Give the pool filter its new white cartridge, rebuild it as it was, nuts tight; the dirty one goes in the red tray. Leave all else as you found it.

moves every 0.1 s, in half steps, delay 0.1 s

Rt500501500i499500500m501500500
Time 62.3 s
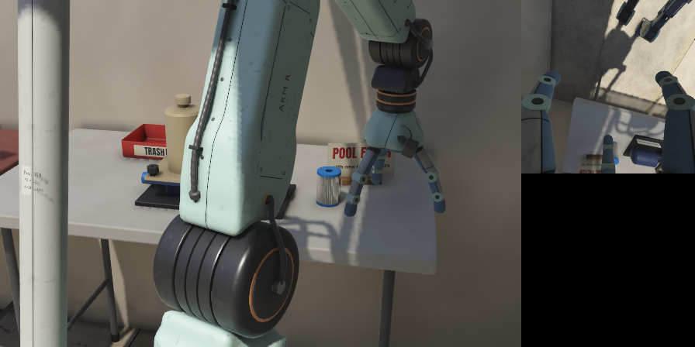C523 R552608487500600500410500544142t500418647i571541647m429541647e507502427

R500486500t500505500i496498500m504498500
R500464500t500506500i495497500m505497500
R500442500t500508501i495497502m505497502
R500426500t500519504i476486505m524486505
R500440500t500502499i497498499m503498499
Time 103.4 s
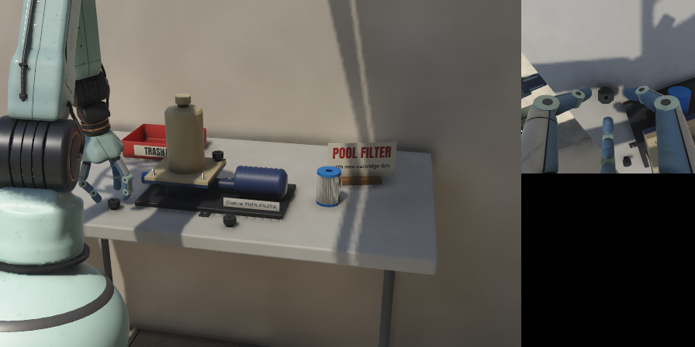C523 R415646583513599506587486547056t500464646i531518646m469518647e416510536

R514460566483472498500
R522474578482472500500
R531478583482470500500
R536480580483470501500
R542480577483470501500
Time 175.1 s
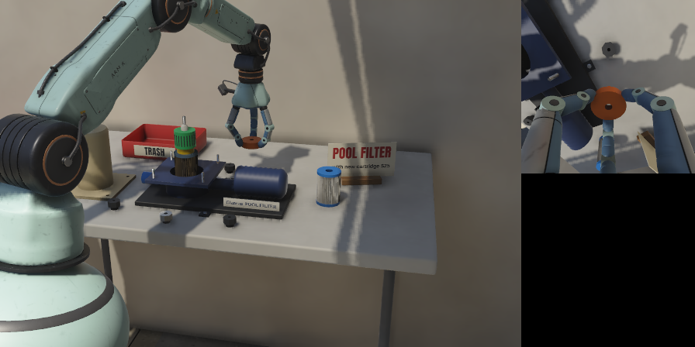C523 R493631626500600499592500539044t500472647i526516646m474515646e451541556

R530580518
R516570512
R506556505
R502536501
R500522500
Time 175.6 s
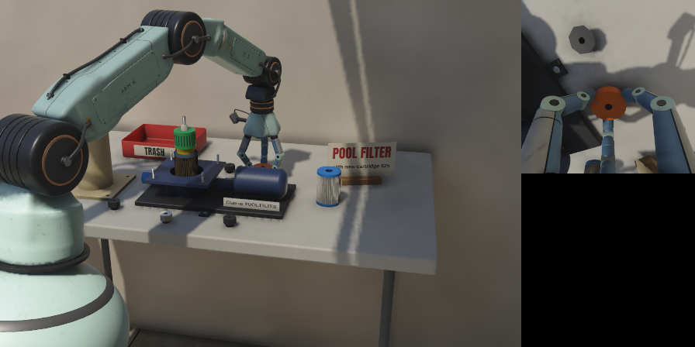C523 R500652630500600500592500539044t500472647i526516646m474515646e457557562

R500510500t500508497i491494497m510494496
R500502500t500501500i499499500m501499500
Rt500498500i502501500m498501500
Rt500496500i503502500m497502500
Rt500490500i508504500m492505500
Rt500490500i508504500m492505500
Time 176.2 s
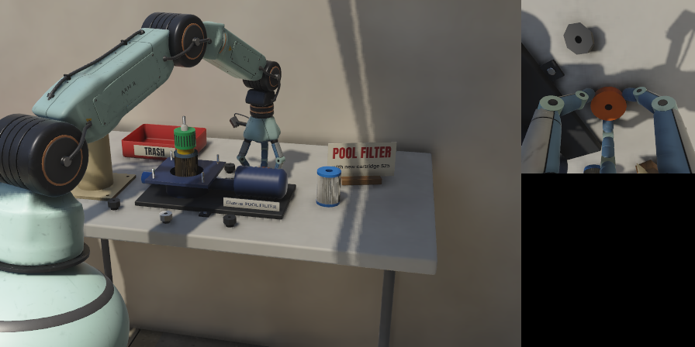C523 R500654630500600500592500539049t500469647i528517647m471517646e457559563

Rt500491499i509504500m495503500
R500500500t500498500i506503500
R500496500i505503500
R500490500t500502500i502501500
R500480500i498499500m501499500
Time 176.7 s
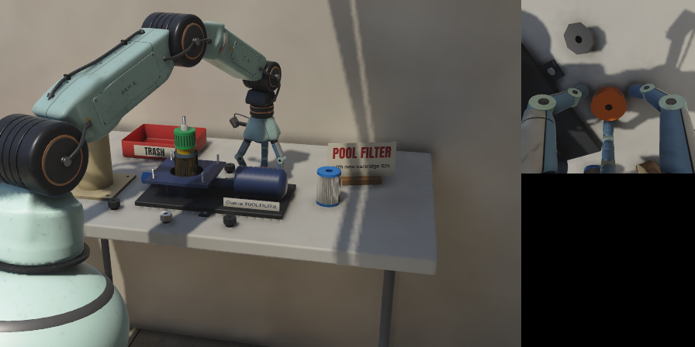C523 R500654630500600500592500539067t500459647i537521646m465521646e457558563

R500472500t500502500m502499500
R490454499i496498500
R477436499t500503500m503498500
R457424497t500501500m501499500
R437426496t500499500
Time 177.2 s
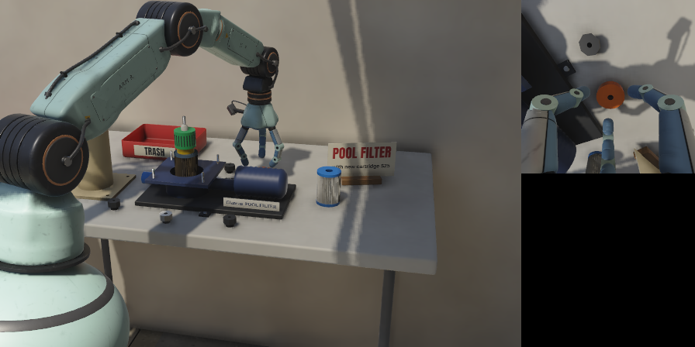C523 R498643630500600500592500539062t500462647i535520646m467519646e455551561

R427426486t500499500i499499500
R422428477
R426430467
R427432462
R429434456
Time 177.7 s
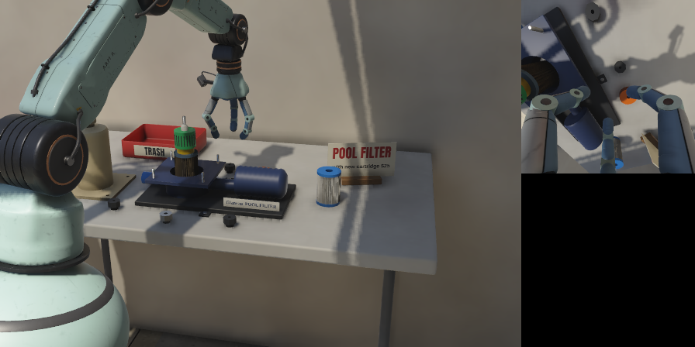C523 R481625626501600501592499539061t500462647i534519646m467519646e443530553

R432434451
R435434446
R442434441
R452456437
R462484435
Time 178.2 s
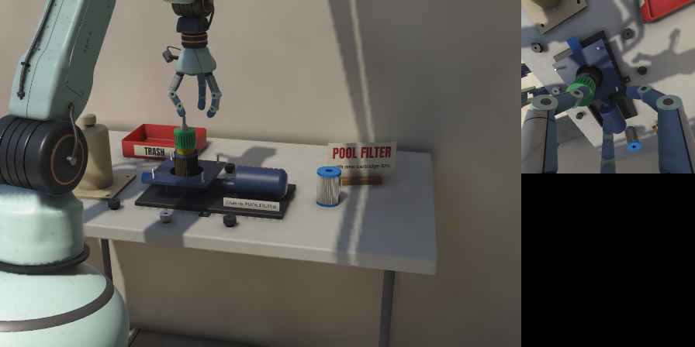C523 R461606611501600501592499539061t500462647i534519646m467519646e431512536

R476520455
R492550482
R498560499
R502552501t500504500i497499500m503499500
R500538500t500505500i496498500m504498500
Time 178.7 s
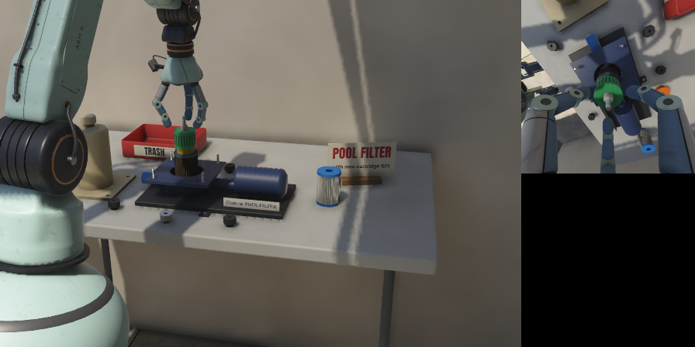C523 R455612602500600500592500539061t500462647i534519646m467519646e428508531

R500524500t500505500i496498500
R500512500t500505500i496498500m504498500
Rt500505500i496498500m504498500
R500500500t500505500i496498500m504498500
R500500500t500500499i496498500m504498500
